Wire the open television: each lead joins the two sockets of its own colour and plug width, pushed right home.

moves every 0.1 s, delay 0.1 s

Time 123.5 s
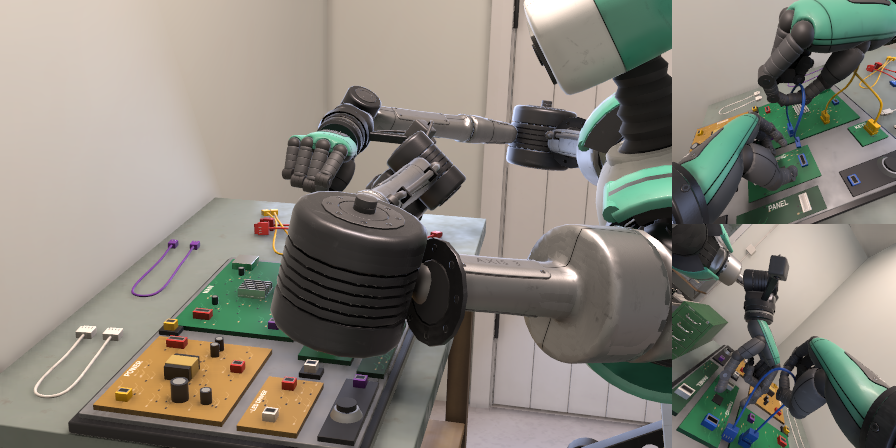C520 R497600517474574437491434426000t517541607i519551608m507545562r490543556l478542551e580598606 L504620509509593537598500478019t515477625i515428626m506457574r490460566l478461560e505573401

R500499499 L481500491500506500500
R498498499 L480503494500507500500
R494494498 L482504497500506500500
R491491497 L486504499500504501500t500499500
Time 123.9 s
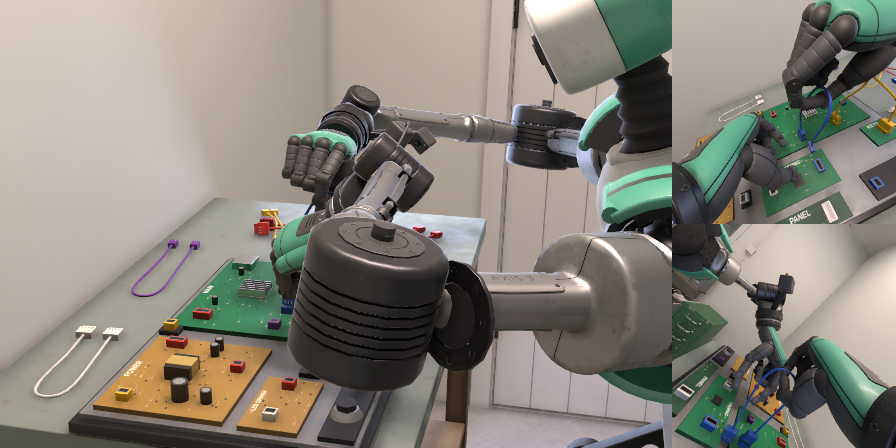C520 R496600517474574437491434426000t517541607i519551608m507545562r490543556l478542551e578598605 L496621506512593536595500469019t515477625i515428626m506457574r490460566l478461560e508576395

R488489495 L493502500500503501500
R488489495 L498501500
R490491496
R493493498
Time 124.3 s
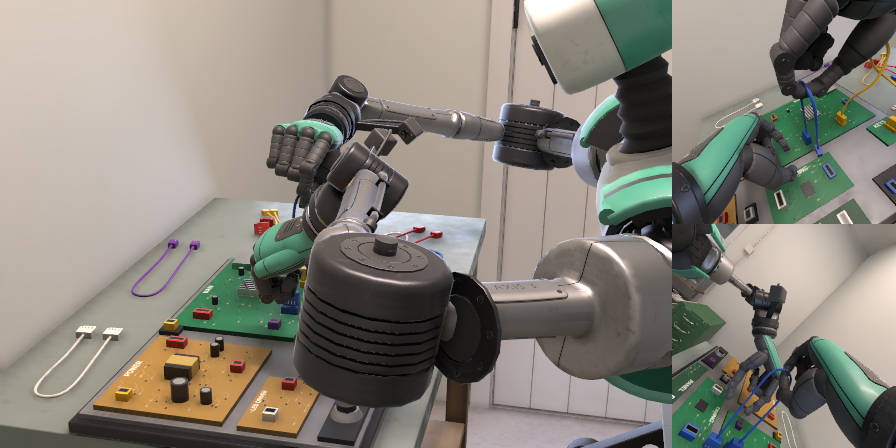C520 R491595515474574437491434426000t517541607i519551608m507545562r490543556l478542551e572597603 L493622506513593535594500465019t515476625i515428626m506457574r490460566l478461560e508577394

R497496499
hold
hold
hold
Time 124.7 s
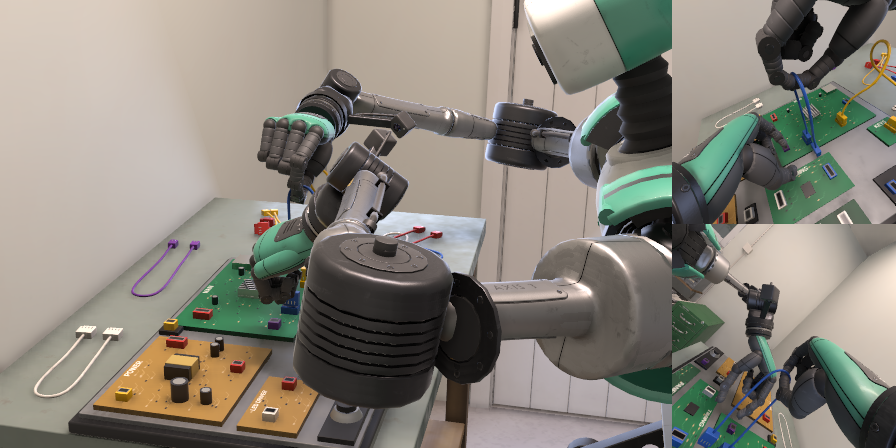C520 R490594514474574438491434426000t517541607i519551608m507545562r490543556l478542551e571597603 L493622506513593535594500466019t515476625i515428626m506457574r490460566l478461560e508577394

hold
hold
hold
hold
